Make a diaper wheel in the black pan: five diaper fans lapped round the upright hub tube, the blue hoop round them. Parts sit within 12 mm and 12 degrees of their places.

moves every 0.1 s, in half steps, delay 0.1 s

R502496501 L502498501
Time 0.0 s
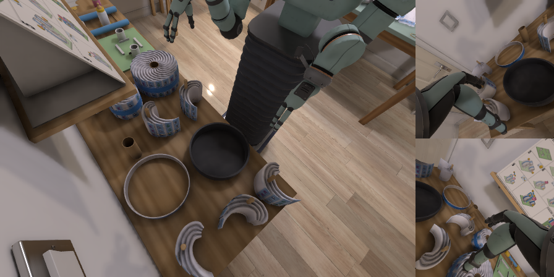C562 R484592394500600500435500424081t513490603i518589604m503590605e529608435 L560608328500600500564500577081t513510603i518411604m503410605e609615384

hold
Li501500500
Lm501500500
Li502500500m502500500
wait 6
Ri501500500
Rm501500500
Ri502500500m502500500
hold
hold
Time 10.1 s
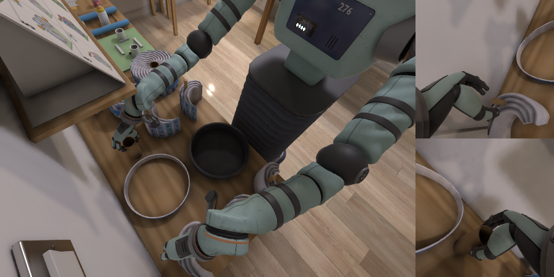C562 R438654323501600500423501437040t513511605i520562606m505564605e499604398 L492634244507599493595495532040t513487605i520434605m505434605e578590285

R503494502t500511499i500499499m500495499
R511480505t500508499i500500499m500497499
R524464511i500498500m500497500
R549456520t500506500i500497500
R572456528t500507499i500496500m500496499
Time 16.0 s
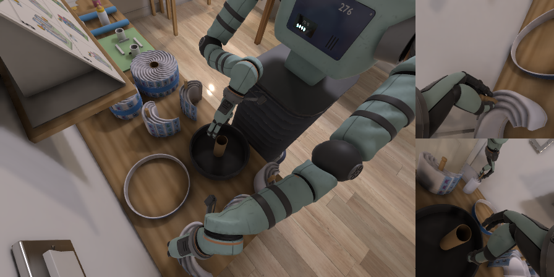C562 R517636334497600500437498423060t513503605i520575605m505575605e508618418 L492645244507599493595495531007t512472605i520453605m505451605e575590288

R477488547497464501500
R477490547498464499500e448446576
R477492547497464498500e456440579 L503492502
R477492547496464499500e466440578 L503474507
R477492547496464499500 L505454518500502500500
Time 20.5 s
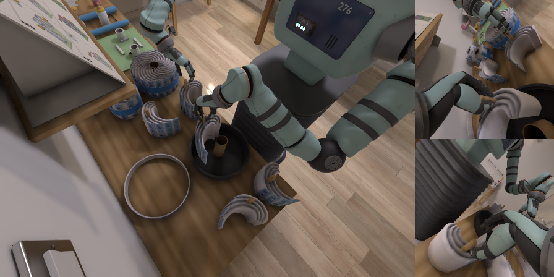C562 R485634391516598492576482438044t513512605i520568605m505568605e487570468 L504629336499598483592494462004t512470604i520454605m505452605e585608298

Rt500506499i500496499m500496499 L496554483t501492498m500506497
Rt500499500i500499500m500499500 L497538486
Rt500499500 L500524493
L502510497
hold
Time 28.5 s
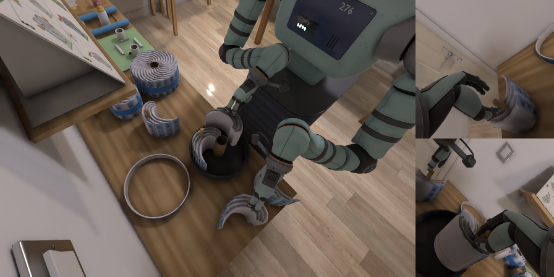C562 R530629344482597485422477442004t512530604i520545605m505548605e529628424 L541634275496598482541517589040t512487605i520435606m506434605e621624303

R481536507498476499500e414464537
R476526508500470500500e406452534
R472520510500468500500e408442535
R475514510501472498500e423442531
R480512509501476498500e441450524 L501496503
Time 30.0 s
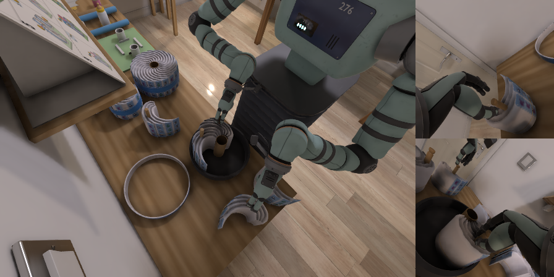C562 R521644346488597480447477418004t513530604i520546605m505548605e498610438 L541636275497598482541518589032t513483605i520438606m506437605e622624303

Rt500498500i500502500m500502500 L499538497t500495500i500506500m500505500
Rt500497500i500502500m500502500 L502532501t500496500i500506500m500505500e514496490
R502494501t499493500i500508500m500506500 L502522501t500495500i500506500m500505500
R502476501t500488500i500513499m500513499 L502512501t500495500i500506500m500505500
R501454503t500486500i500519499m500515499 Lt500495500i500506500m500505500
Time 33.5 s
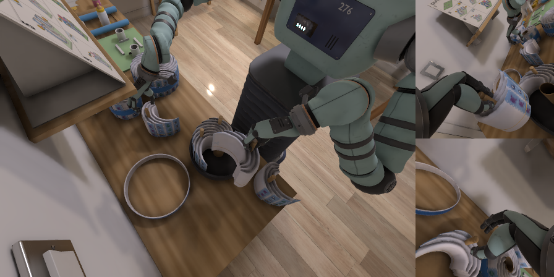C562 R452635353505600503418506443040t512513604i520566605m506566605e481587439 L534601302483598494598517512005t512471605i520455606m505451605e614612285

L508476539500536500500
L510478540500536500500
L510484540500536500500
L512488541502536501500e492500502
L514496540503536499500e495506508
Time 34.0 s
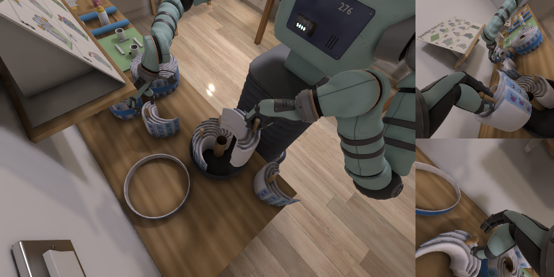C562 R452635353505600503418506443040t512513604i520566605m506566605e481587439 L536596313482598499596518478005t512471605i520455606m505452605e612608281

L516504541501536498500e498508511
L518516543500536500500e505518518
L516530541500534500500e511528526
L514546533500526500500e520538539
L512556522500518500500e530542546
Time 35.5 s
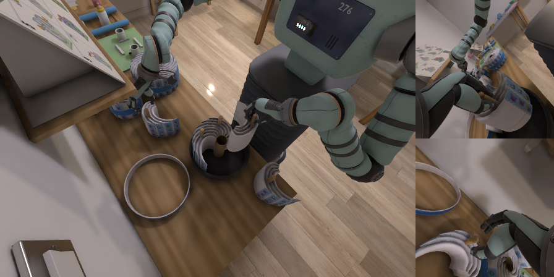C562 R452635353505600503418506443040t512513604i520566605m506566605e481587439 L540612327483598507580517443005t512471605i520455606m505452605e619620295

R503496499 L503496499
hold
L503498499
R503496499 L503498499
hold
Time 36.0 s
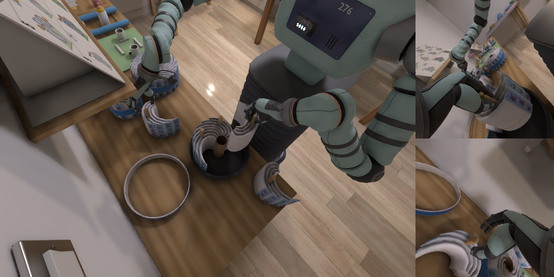C562 R452635352505600503418506443040t512513604i520566605m506566605e481587438 L540612326483598507580517443004t512471605i520455606m505452605e619619295

hold
L503500502502494504500
L505504503503490507500
L506512502501490506500
L504520501499492504500
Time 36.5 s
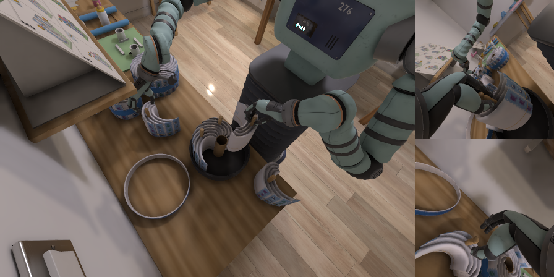C562 R452635352505600503418506443040t512513604i520566605m506566605e481587438 L541613327480598507582520447004t512470605i520455606m505452605e621621298

L503540502501494503500e529524550
L502560501e537526560
L503572502e540522559
L503574507499496502500
L501560513499488502500
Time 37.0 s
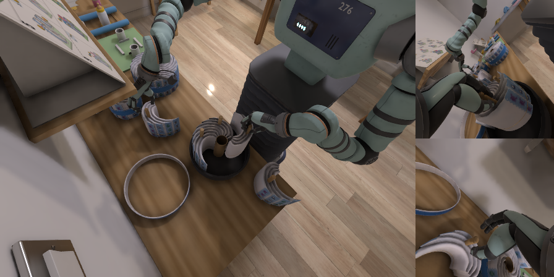C562 R452635352505600503418506443040t512513604i520566605m506566605e481587438 L541629327479597507584522450004t512470605i520455606m505452605e630627311

L500542519500480500500
L498532525500472500500e520510561
L498524529500468500500e519506551
L499516528500470500500e518502535
L500512522500476500500e514500523
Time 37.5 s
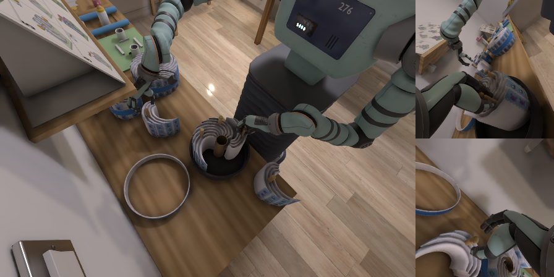C562 R452635352505600503418506443040t512513604i520566605m506566605e481587438 L540640333478597502593522471004t512470605i520455606m505452605e637630327

L501514513499486502500e511500517
L503516507499492502500e510500511
L502510504e504500505
L502502501t501490497i499506498m500504498e500498500
hold
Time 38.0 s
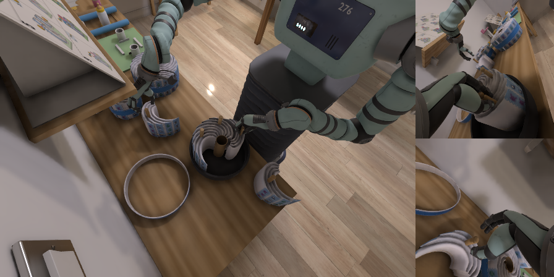C562 R452635352505600503418506443040t512513604i520566605m506566605e481587438 L539644335477597499596522481004t512470605i520455606m505452605e640630332

hold
R502510501t500503500i500497500m500498500 Lt501493498i499504499m500503499
R502522501t500505500i500495500m500495500 L503496499t501498499i499501499m500501499
R502530501t500505500 Lt500501500i500499500m500499500
R500534500t500505500i500495500m500496500 Lt500501500i500499500m500499500
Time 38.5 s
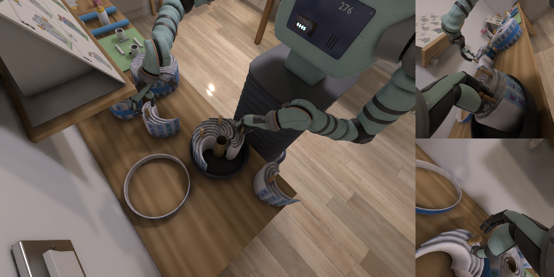C562 R452638352505600503418506443035t512516604i520563605m506563605e482588438 L539644335477597499596522481005t512471605i521455606m505452605e640630332

R502530501t500504500i500496500m500496500 Lt500502500i500498500m500498500
R502522501t500504500i500496500m500496500 L502494501t500502500i500497500m500497500
R503510499t500504500i500496500m500496500 L502476501t500506500i499492500m500494500e489500483
Rt500504500i500496500m500496500 L503454499t501510500i500486500m500489500e480500468
Rt500504500i500496500m500496500 L503438495501500498500t501514500i499487499m500485500e470502473
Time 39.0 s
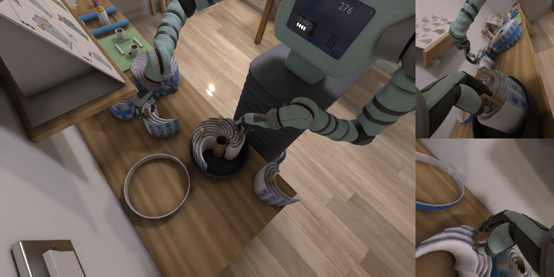C562 R452645352505600503418506443023t513521604i520557605m506557605e483591437 L539641335477597499596522481014t512475605i520449606m505447605e639630331

Rt500504500i500496500m500496500 L506434487499498497500t501511500i500487499m500489500
Rt500504500i500496500m500496500 L516448468500494493500
Rt500504500i500496500m500496500 L526470445500490488500t500502500
Rt500504500i500495500m500495500 L535486425500488486500
Rt500504500i500495500m500495500 L541496412501486484500
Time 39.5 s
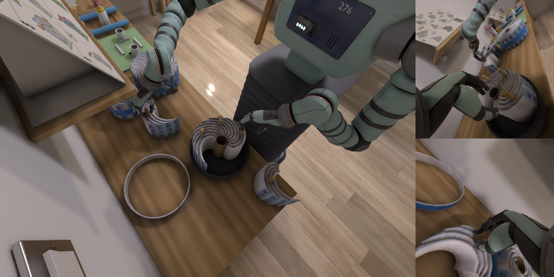C562 R452645352505600503418506443012t513527604i520551605m505551605e483591437 L544628326484599498598516486040t512487605i520434605m505434605e633630324

Rt500505500i500495500m500495500 L544502407501486484500
Rt500502499i499499499m500500499 L543506409501486484500e521484454
Rt501507498i499498499m500499499 L541510412502486482500e520484458
Rt501511496i499497498m499497498 L537514417502486482500e520482458
Rt501510497 L532514433502488487500e520486470
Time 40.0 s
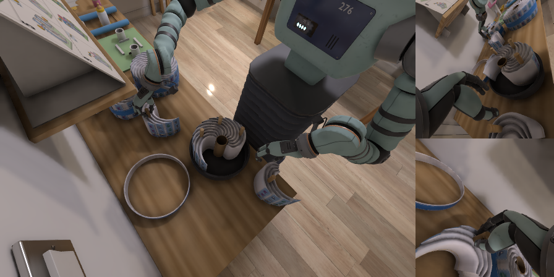C562 R452645352505600503418506443008t513528605i520549605m506549605e483591437 L556630301500600500600500499040t513487605i520434605m505434605e638627312

R502494501i499495498m500495498 L524514451501492491500
R504474501 L515512474499496494500
R506448499500498500500 L507510490
R514424493500496500500i499495499 L504504498498498499500
R529408485500492500500
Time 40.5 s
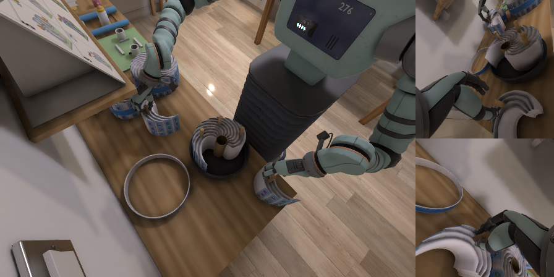C562 R453638352504600503419505442007t513529604i520549605m506549605e482589438 L560634292506600500600494504040t513487605i520434605m505434605e642624307

R540406478500486500500
R549408472501484498500
R558414466501482498500
R564422463500478500500
R571428460500476500500
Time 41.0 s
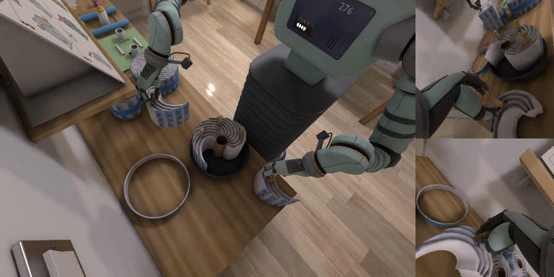C562 R465614345504600504428505431006t513529604i520548605m506549605e478580434 L560634292506600500600494505040t513487605i520434605m505434605e642624307

R578434458499474497500
R582442455499472497500
R583450454500472500500
R584456452500472500500
R587462451501472498500
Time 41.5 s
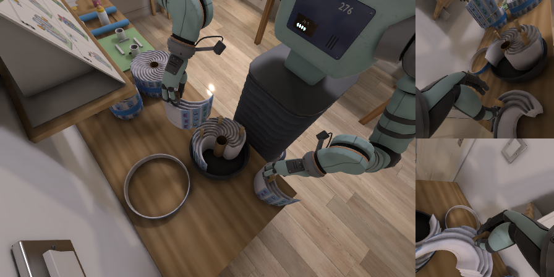C562 R487599332503600505448505415006t513529604i520548605m506548605e475573421 L560634292506600500600494505040t513487605i520434605m505434605e642624307

R589470451501470498500
R592478450498470499500
R590490449498470499500
R589504451498470499500e530518429
R585522453498470499500
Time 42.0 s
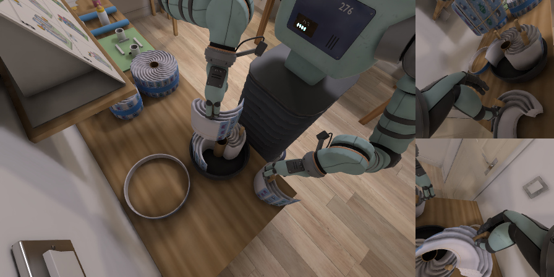C562 R511594318501600506474506404006t513529604i520548605m506548605e478569401 L560634292506600500600494505040t513487605i520434605m505434605e642624307

R579540459498474499500
R558556469500480500500
R538564482500486500500
R519550493498494499500
R507532500
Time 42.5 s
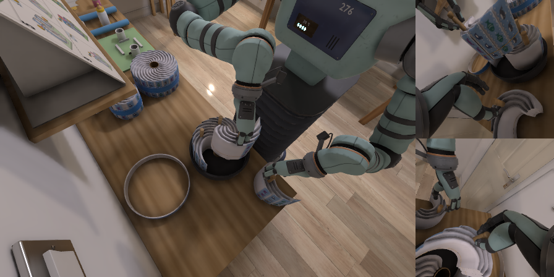C562 R528608309500600507493507400006t513529604i520548605m506548605e487579389 L560634292506600500600494505040t513487605i520434605m505434605e642624307

R501518503
R501508503
L501498503
R501498503
hold
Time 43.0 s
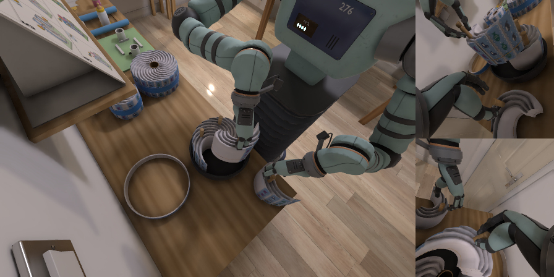C562 R528612309501600506493506400006t513529604i520548605m506548605e489583390 L560635292506600500600494505040t513487605i520434605m505434605e642624308

hold
hold
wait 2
R499496504 L498496503
hold
hold
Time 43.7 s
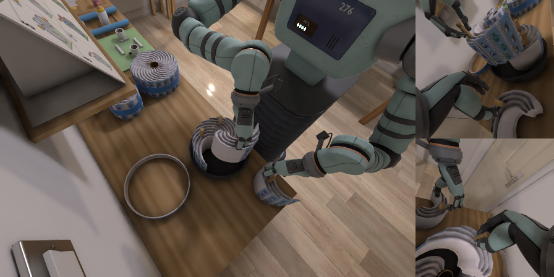C562 R528612309501600506493506400006t513530604i520548605m506548605e489583390 L560634292506600500600494505040t513487605i520434605m505434605e642624307

hold
R501518503501500498500
R501544503502500497500
R501568503
R501582503498498499500
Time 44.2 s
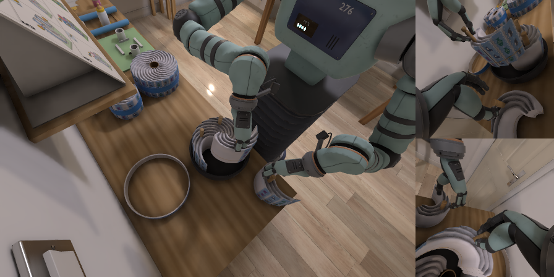C562 R528617309502600507493507400005t513530604i520548605m506548605e490586391 L560634292506600500600494505040t513487605i520434605m505434605e642624307

R506578506498492499500
R512564510500486500500
R518546512499476502500
R525534516500468500500
R525524516500468500500
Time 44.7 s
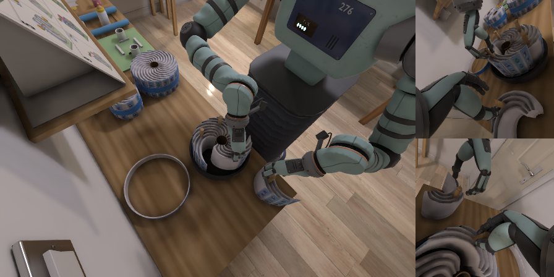C562 R530637311501600507504507400005t513530604i520548605m506548605e494597396 L560634292506600500600494505040t513487605i520434605m505434605e642624307

R522518514500472500500
R515518510500480500500
R508516505500490500500
R504508505
R501500503
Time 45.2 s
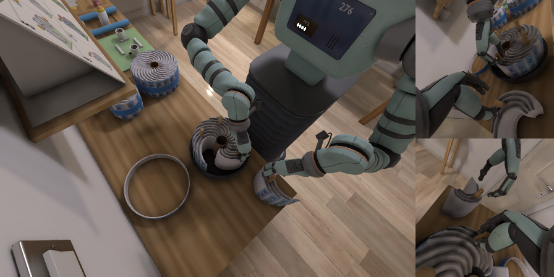C562 R535643313500600507526507404005t513530604i520547605m506548605e494598398 L560634292506600500600494505040t513487605i520434605m505434605e642624307

hold
hold
Rt500507498i499497499m499497499 L502510504t500496500i500503500m500503500
Rt500502500i500499500m500499500 L503522502t500494500i500505500m500505500
Rt500499500i500501500m500501500 L503532502t500494500
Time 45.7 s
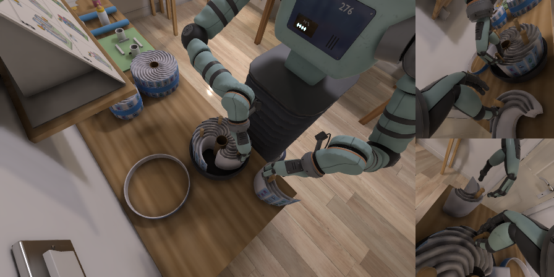C562 R535644313500600507526507404005t513530604i520548605m506548605e494599398 L560636292506600500600494505037t513485605i520435605m505436605e642625308

Rt500499500i500501500m500501500 L501536503t500495500i500505500m500505500e506510530
R501496503t500498500i500502500m500502500 L501530503499502502500t500495500i500504500m500505500e503508525
R501492503t500498500i500503500m500503500 L501522503t500495500i500504500m500505500
R501474503t500494500i500507500m500506500 L502510501500500500500t500495500i500504500m500505500
R499454502t500489500i500512500m500511500 Lt500495500i500504500m500505500
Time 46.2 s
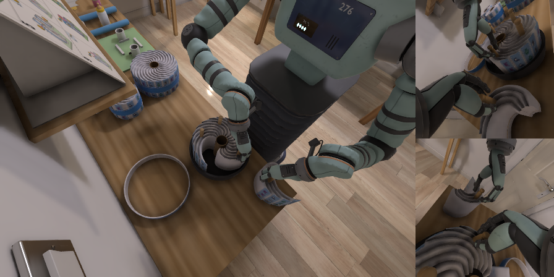C562 R535642313500600507526507404011t513527605i520551605m506551605e494598398 L560645292506600500600494504022t513478605i520442605m505443605e644626315

R493440503499502497500t500484500i500516500m500516500 L501498503t500495500i500504500m500505500
R481438504499506497500t500482500i500518500m500518500e482476502 Lt500495500i500504500m500505500
R461454505498516496500t500487500 Lt500495500i500504500m500505500
R441474507496524495500t500493500 Lt500495500i500504500m500505500
R426490507496530495500 Lt500499499i500504500m500500499
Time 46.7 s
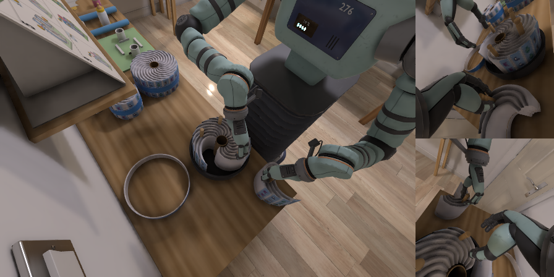C562 R529629314503600506518505402051t512507605i520571606m506571605e490593398 L560645292506600500600494504011t513472605i520448605m505449606e644626315

R419498507495534497500 Lt500500499i500505500m500499499
R416504508495534497500 Li500505500
R414506508493534496500 Li500505500
R415508509493534496500 Li500505500
R416510508493534496500 Lt500496499i499501499m500501499
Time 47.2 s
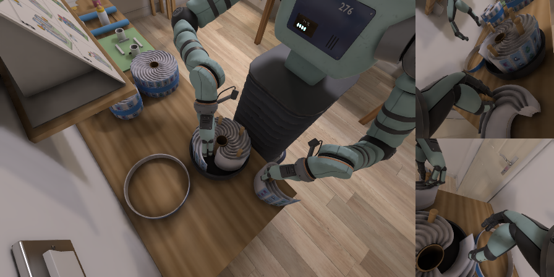C562 R506630315509600499486500401054t512506605i520573605m506572605e486593409 L560645292506600500600494504009t513473605i521453606m505448605e644626315

R416512508492534497500 Lt500493498i499501499m500502499
R416512508493534500500 L500492500t500494499i499500499
R415514509493534500500 L500472500i499501499m500502500
R416516508492534497500 L499446502t501495499i499503499
R416520508491534499500 L495420504500498500500t501494498m500503499e474488452
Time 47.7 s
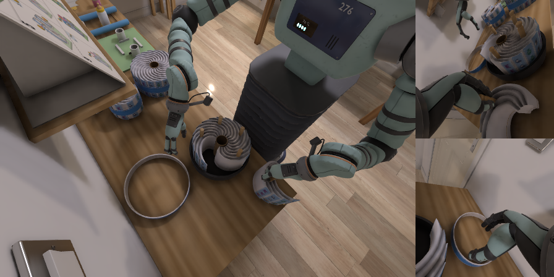C562 R482635316510599489455495411054t512506605i520573605m506573605e485595415 L560641292506600500600494504007t513471605i520453605m505448605e644626313

R416522508493536500500 L490400505500496500500t501493498m500504499e460480433
R416526508493536500500 L482394510500494500500t501492498i499504499
R416530508492534502500 L472394513500490500500t501491497m500504498
R416538508492534502500 L459400516500486500500
R422546506492534502500 L445410522503482499500i499505498m499505498e409428410
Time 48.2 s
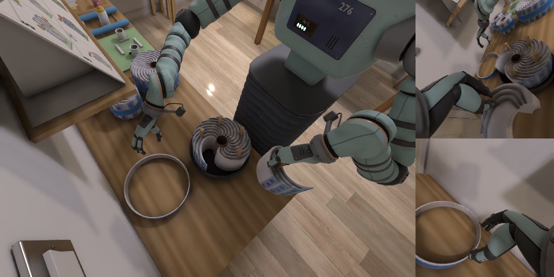C562 R458643317506598480428490431054t512506605i520573605m506573605e487598416 L554615294505600500599495510006t513470604i520454605m506449605e633618293

R437552505493526503500 L428428530503478499500e395432434
R455550504495518504500 L415446535502474501500e387436457
R476538504498512503500 L406470539499470502500e388452489
R492524502 L403492542501470503500e394474517
R500512500 L405514543502470501500e407498540
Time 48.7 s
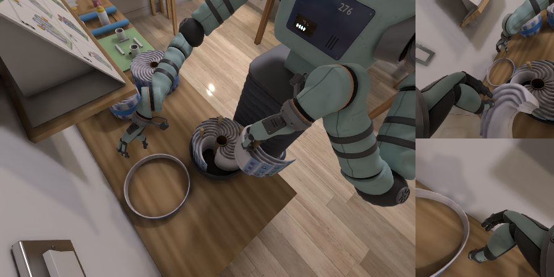C562 R444656318501597475417487446054t512506605i520573605m506573605e491601409 L532601302506600501594494533005t513470604i520455605m505450605e605600276

R503506499 L412534540502472501500
L430540531501478503500
L453540522501484503500
L477530514
L494520506t500491497
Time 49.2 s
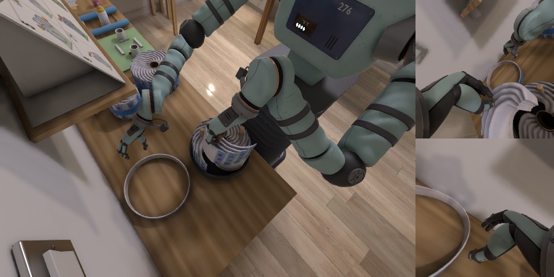C562 R444657318500597475417486446054t512506605i520573605m506573605e492601408 L512610310506600503585494552005t513470604i520455605m505450605e586601287

L502508501501498503500
hold
hold
hold
hold
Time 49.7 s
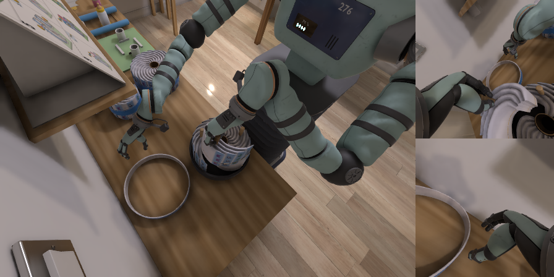C562 R444657318500597475417486446054t512506605i520573605m506573605e492601408 L512612310504600503585495553005t513470604i519455605m505450605e587602288

hold
R504496501 Lt500492497i500503499
hold
R503496499
hold
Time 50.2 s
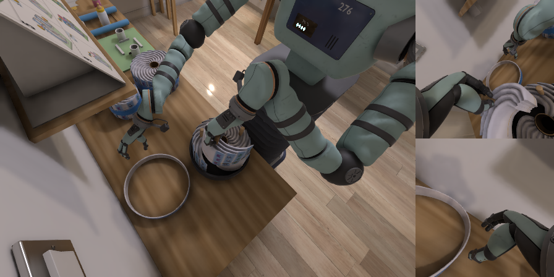C562 R444657318500597475417486446054t512506605i520573605m506573605e492602408 L512612310504600503585495553004t513469604i520455605m505450605e587602288

hold
L503500502498506499500
L502504504498512496500
L502510504498512496500
L502514501497508498500
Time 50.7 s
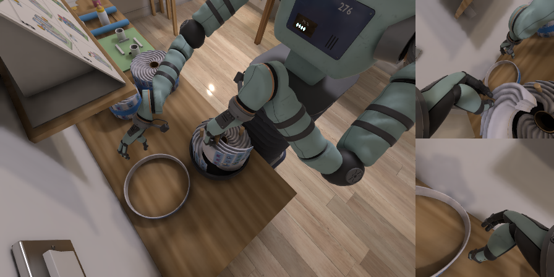C562 R444657318500597475417486446054t512506605i520573605m506573605e492602408 L512613311506600502588494548004t513469604i520455605m505450605e587602288

L502518501
L502522501
L503522502t499493498m500505498
L503520502
L503514499500502500500
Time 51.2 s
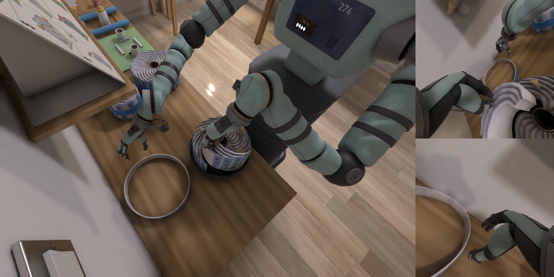C562 R444657318500597475417486446054t512506605i520573605m506573605e492602408 L512620311507600500589494546004t512469604i520455605m505450605e589604288

L503506499
L502500501
hold
hold
L499514504498500499500
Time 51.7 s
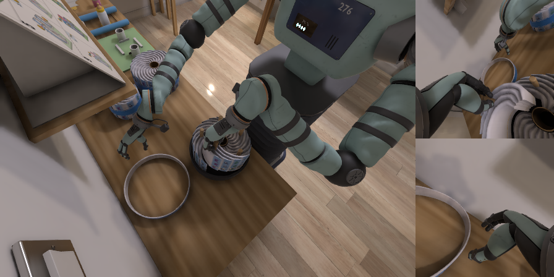C562 R444657318500597475417486446054t512506605i520573605m506573605e492602408 L512622311507600500589493545004t512469604i520455605m505450605e591605288

L497532508
L497540508498500499500
L499542504
L501542503
L503542499
